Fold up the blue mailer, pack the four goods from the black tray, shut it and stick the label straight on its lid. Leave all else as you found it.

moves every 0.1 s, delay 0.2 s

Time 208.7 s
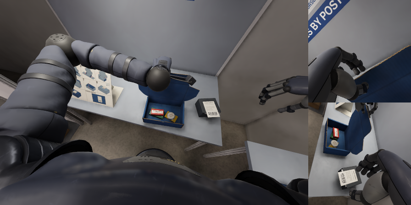C559 R605578295500600500423500564040t515519624i521574625m504574625r488575622l473577609e634534204 L516590349507591541485542411023t515472624i524435625m506434625r490460565l479461559e431550330

R499500500
Lt500496500i500505500m500504500
L500501500t500495500m500505500e502496500
Lt500495500i500506500m500505500e501497500
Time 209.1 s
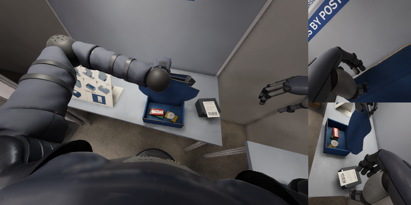C559 R605578295500600500423500564040t515519624i521574625m504574625r488575622l473577609e634534204 L515591350507591541485542411025t515473624i524433626m506433625r490460566l479461559e431550330

L500501500t500496500i500506500m500505500
Lt500496500i500506500m500505500
Lt500496500i500506500m500505500
Lt500496500i500506500m500505500
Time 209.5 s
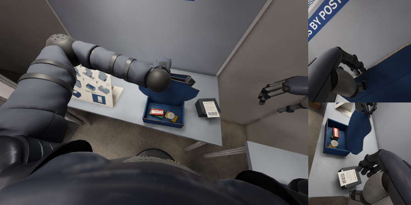C559 R605578295500600500423500564040t515519624i521574625m504574625r488575622l473577609e634534204 L515591350507591541485542411014t515468624i524440626m506438625r490460566l479461559e431549330

Lt500496500i500506500m500505500
L499501499501500499500t500496500m500505500
L498502494505500498500t500499500i499503499m500501500
L497504488509501496500t501489496i497508497m500504497r500500498l500500499
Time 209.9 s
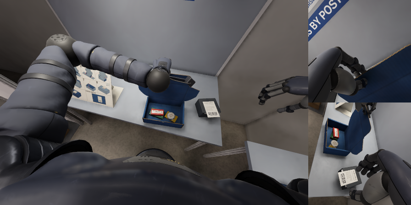C559 R605578295500600500423500564040t515519624i521574625m504574625r488575622l473577609e634534204 L515591350507591541485542411003t515464624i525446626m506445626r490460566l479461559e431549330

L497506484511502495500t502479491i496513494m499509494r500500497l500500497
L496509484513502495500t503473488i496516493m499512493
L496513482514503494500t503475489r500500497l501500497e506514500
L495518481514504493500t503476489i495517493m498512494r500500497l501499498e507517499
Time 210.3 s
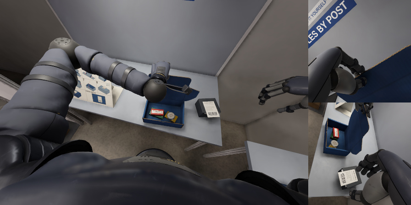C559 R605578295500600500423500564040t515519624i521574625m504574625r488575622l473577609e634534205 L515592346512585551486553416000t515461624i524447626m507447625r490460565l479461558e431553330

L496525481515505493500l501499498
L497532484515505494500t502477489i492516493r500500497l500500498e506534496
L498537490514506494500e497542491
R501501503 L498538497514506494500r500500497l500500498e489544487
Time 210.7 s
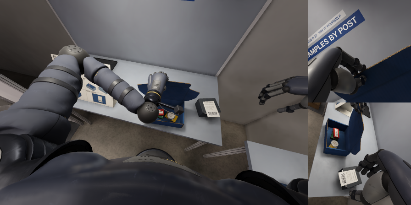C559 R605577296500600500423500564040t515519624i521574625m504574625r488575622l473577609e635534205 L513597338526566570490574434000t516457622i529446627m503446625r490460561l479460555e435563331

L498535501513506494500e487538486
L498532504512505495500e488531487
L499530507510504498500i498517493r499499499l500499499e490527487
R500500503 L500528509508502499500e491524488
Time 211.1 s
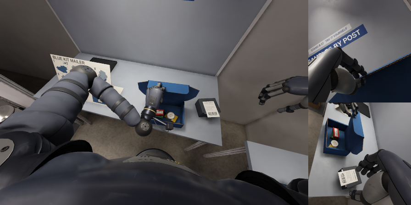C559 R605578295500600500423500564040t515519624i521574625m504574625r488575622l473577609e634534205 L513608336538545581493588454002t513461624i522446626m502441625r491460558l479460552e431579325

L500523510504501499500e493519489
L500518508501501500500t505471487i493513494r500499499l500499499e495513492
L499513505e496507495
L499510502i493511495m504523490r500499499
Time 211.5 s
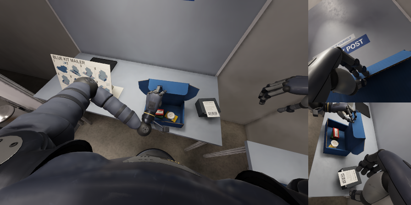C559 R605578296500600500423500564040t515519624i521574625m504574625r488575622l473577609e634535205 L513614339540531586495595468005t513464625i528450625m501437627r490459557l478459552e429587321

Lt504488494i496506497m503511494r500498499
Lt502496498i497504498m501506497r500499500
Lt501500500i498502499m498503499r500500501l500501501
R501500499t500497501i500505502m500502501r500499499 Lt501499500i499503499m499505499r500501502l501501502
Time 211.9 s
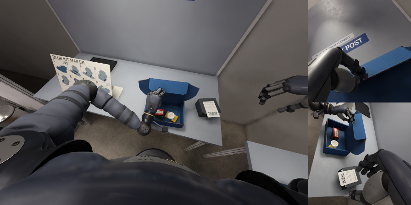C559 R605577295500600500423500564040t515519624i521574625m504574625r488575622l473577609e635534205 L513617339541533585494594467000t516450620i524453624m507449624r490458556l478458551e428587320

Rt500487502i501515503m500510502r500487494l501494499 Lt502498499i499504498m500505498r500501502
R499500501t500477501i502521501m501521501r501470476l504476491 Lt502497499m500506497
Rt500474498i503524497m502527499r502468457l507462470 Lt502495498i498505498m500506497l500500501
Rt501481497i502517496m502522498r499481454l505470456 Lt501495497i499504498
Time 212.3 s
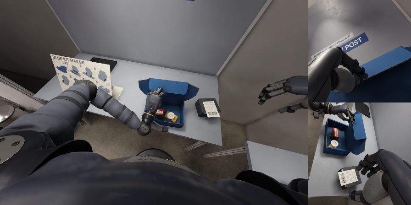C559 R605577295500600500423500564050t515515625i521581627m504577626r488571620l473576609e634534204 L513617339541533585494594466000t515450620i523453624m505449624r490458558l479459553e428587320

Rr501496470l501488464 Lt501494496i499505498r500499500
Rt500496499r502500488l500499483 Lm499506497
Ri500501500r501501497l501500496 Lt500493495m499507497r500499499l500500499
Rr500500499l501500498 Lt500492495i499504499
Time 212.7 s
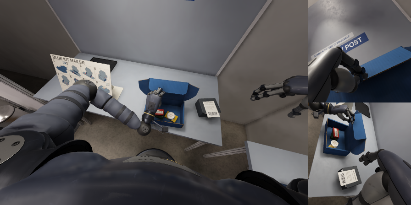C559 R605577295500600500423500564096t515489623i524605624m506605625r489540570l478538567e634534205 L513617339541533585494594466000t515450619i524454624m505449624r490458559l478459553e428587320

R497506503501503501500t500507501i500487501m500492500r500500499l500501496 Lt500496497i500502500m500505498
R491517509503510502500t500512501i500484501m500488500l500501497 L499500500t499508501i502492503m501495501r500501502l501500502e497504497
R487526514504516502500t500514501i500486500m500488500 L498498495t498523503i503480503m500484502r500502506l501503503e493507494
R485529516505518502500t500511501i500488500m500488500 L495496487t497529504i502475503m500480503r500501504l500502506e489511490
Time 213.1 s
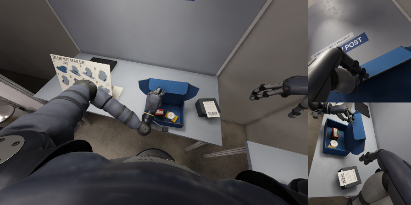C559 R604578296499600501424499565096t515488623i524603625m506605625r490540567l479539561e634534204 L513617339541533585494594466000t515450618i525454624m504450624r490458558l478459552e428587320

R485530516506518503500i500487500m500488500 L492490480497500500500t498523503m500481502l500501504e483511487
R485531516506518503500i500487500m500488500 L490482475491500501500t500511502i500489500m501487501r500500502e476511484
R485529515506517503500t500502498i500488500m500488500 L488483478488501500500t501503501i498497499m502493499l501500502e474507485
R485525514506516503500t500507499i500495500m500488500 L485497490491502496500t502500501i497499499m502497499
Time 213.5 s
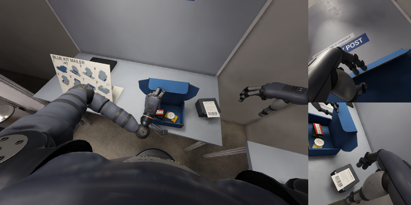C559 R598592303497600509446491583064t515504626i524581625m506586625r490540566l479539560e634532206 L511614332540537584494592462033t512477622i528430628m504428626r490459562l478461558e420592314

R487523513505515503500t500510500i500496500m500495500 L483508500494503492500m502502499r500500502
R487522513504515505500t500511500m500495500 L480512504494504489500i499500499m501504499
R487521514504516508500t500512500 L478512505493504488500i499500499m501506499
R488517515505515510500t500502500i500498500 L478510506492503488500m500506499
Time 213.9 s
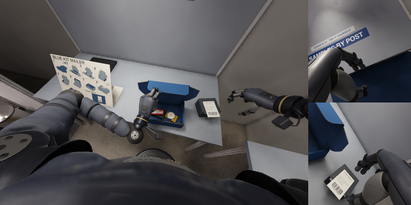C559 R593602309495599516465483592049t515510624i524573625m506574625r490540566l479539560e636535210 L505612328545544578497588452038t514478623i525428627m507422625r490459565l479461560e412592311

R489514514504515511500t501510498i499494499m500493498r500500498l500500498 L479507506492503488500t501499501m500506499e478488491
R491512512503514512500t500501500i500501500m501500500r500501500l501500500 L479505507492502488500i500501500m499506500e480487492
R492510511503513514500t500511498i500497499m500496499r500500499l500500499 L480504508492501488500e481487492
R493508511503512515500t499500501i500503501m500503501r500500501l500500501 L482501509491501488500m499501500
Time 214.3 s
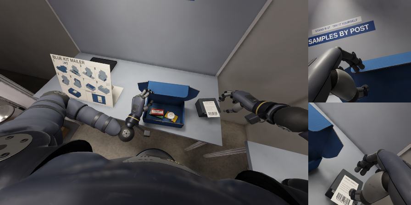C559 R586611316484596525492474596032t516522624i523568625m506569624r490540565l478539559e639547218 L495616331558543569511580441035t514478624i524428626m508428625r490459566l479461560e398586305

R493506510503512515500 L483500509490501489500m499498500
R493504509503511515500 L483498509490500489500
R494503508503510516500 L484497509491500489500i499500500
R494502507502509517500 L485497509491500489500
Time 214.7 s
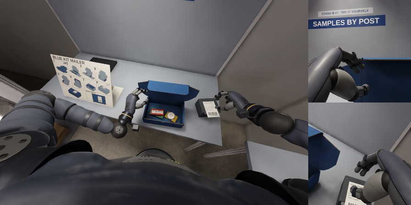C559 R583614320471590532513471595032t515524624i523570625m506570625r490540566l478539559e639551221 L489617334565542563522569431033t515477624i524429626m506430625r490459566l479461560e392582302

R494502507502509517500 L485496509490500489500
R494501507503509517500 L485496510489499490500
R495500507503509517500 L486497511489499490500
R495500506502508516500 L488497510490500491500e484495480
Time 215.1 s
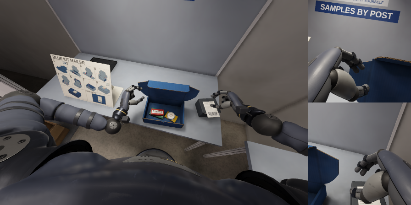C559 R579615324453578542535473590034t515523625i523571626m506571625r490540566l478539560e639555224 L481616338573539557534552421033t515477624i523429626m506429625r490459566l479461560e384575296

R496500506502507515500 L490497509490500492500e483507468
R495500505502507514500 L489498509490500492500e483512462
R494501505502507515500 L488498510490500492500e486510465
R495501506503508515500 L487497511490499493500e490507470
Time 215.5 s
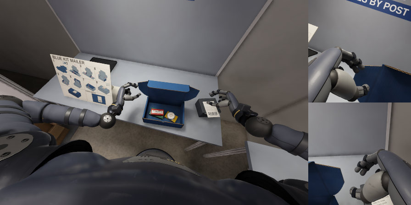C559 R577614327443565549549479585034t515523625i523571626m506571625r490540566l478539560e639558225 L477614342577538552539536415033t515477624i523429626m506429625r490459566l479461560e378575288

R495501507503508516500 L488497512489499492500e492504476
R494501507502508516500 L489498512489500492500e494500483
R494501505502507514500e494525497 L491499511491500493500e496499489
R495500504502505512500e491530490 L492499509492500495500e497498493
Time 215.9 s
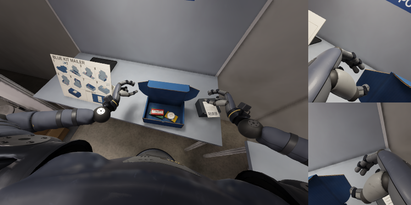C559 R574614330436549559562489578034t515523625i523571626m506571625r490540566l478539560e638564227 L472614346581536546543516411033t515477624i523429626m506429625r490459566l479461560e374578275

R497501503501505509500e491527489 L494499507493500496500e497497496
R499500502501503505500 L497499504
R501500500 L499500502500500499500
hold
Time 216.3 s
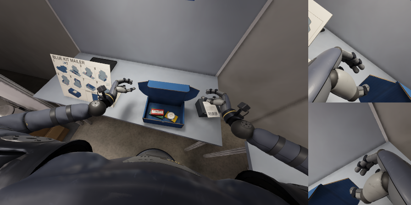C559 R572613332433535566570499571034t515523625i523571626m506571625r490540566l478539560e635575225 L469613350585535541543501410033t515477624i523429626m506429625r490459566l479461560e372577272

L500500500500500500500
R499500500
hold
R497501502t500507500i500494500m500495500 L503501501t500495500i500506500m500504501
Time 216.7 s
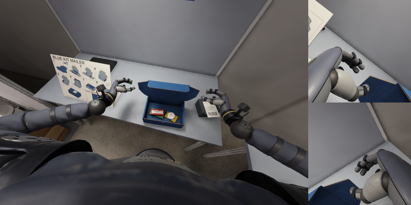C559 R572613332433534566570500571034t515523625i523571626m506571625r490540566l478539560e635576224 L469614350585534540543500410033t515477624i523429626m506429625r490459566l479461560e372577272

R489505509e491524504 L512505505500499500500e509519503
R482509515500501500500t500506500i500494500m500495500e484538506 L520508508t500495500i500506500m500505500e515532504
R482509516t500505500i500494500m500495500e482537507 L521509509t500496500i500506500m500506500e517532504
R487506513t500505500i500494500m500495500e485527506 L516507508t500496500i500506500m500506500e515526502
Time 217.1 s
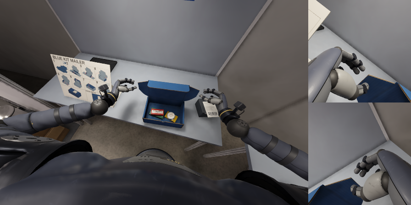C559 R569615335433534566570500571023t515528625i523566626m506567625r490540566l478539560e633580225 L472615352585534541544500410025t515473624i523434626m506432626r490459566l479461560e374580273

R493504507t500505500i500494500m500495500e490517502 L510504504t500496500i500506500m500505500e510517499
R497502502t500506500i500494500m500495500e494509499 L504501501t500496500i500500499e505510498
R499500500t500506500i500494500m500495500e496506498 L501500500t500496500m500500499e503506497
Rt500506500i500493500m500495500e497505498 Lt500495500i500497500e502505496
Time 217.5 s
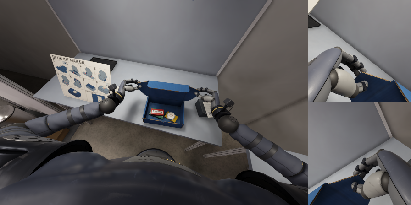C559 R564617340434534567571500570011t515534625i523559626m506561625r490540566l478539560e627593227 L478617354585534541544500410014t515469624i523441626m506438626r490459566l479461560e380592273

Rt500506500m500495500 Lt500495500
R499500500t501505498i500496498m500498499e497504498 L501500500t500495500e502505496
Rt501512495i498493496m500496497r500500498l501500498e497504498 Lt500495500e503506495
Rt502518492i497491495m499494496r500500497 Lt500495500
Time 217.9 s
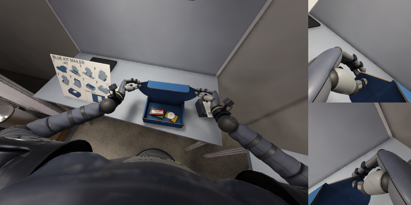C559 R564617340434534567571500570004t515537626i524555627m506557626r490540566l478539560e625595227 L478617354584534541544500410010t515463624i523438626m506438625r490459566l479461560e381593272

R500500501t502518493m499493497l501500497 Li500501500e502505496
R500500499500501500500r500500497 L500500498500499500500t500494497i500504499m500503499l500499499
R497501491500504500500t503516494i499492497m500493497r500500497l501500497 L500500490500496500500t501489495i499507498m500506498r500500497l500500497e505512486
R494501483500508500500r500500497 L501500482500493500500t502486493i499508497m500509496e508516481
